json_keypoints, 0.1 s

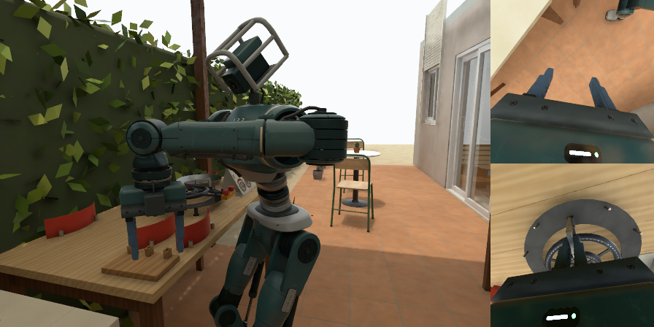R 241 -737 158, 0 1 -100, -71 -70 0, 7. L 441 370 231, 0 0 -100, -99 14 0, 70. Base. Camera 520 912 471, -44 -89 -16, -89 45 -3
{"right": {"points": [241.7, -737.6, 277.9, 251.0, -727.1, 157.9, 231.4, -746.4, 157.8]}, "left": {"points": [440.8, 370.2, 351.1, 396.9, 376.8, 231.0, 485.6, 364.1, 231.3]}, "base": [0.0, 0.0, 0.000]}

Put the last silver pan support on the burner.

{"right": {"points": [240.2, -736.3, 277.4, 246.8, -728.4, 157.4, 232.6, -742.5, 157.4]}, "left": {"points": [440.7, 370.3, 351.1, 396.8, 376.9, 231.0, 485.5, 364.2, 231.3]}, "base": [-0.1, 0.0, 0.000]}
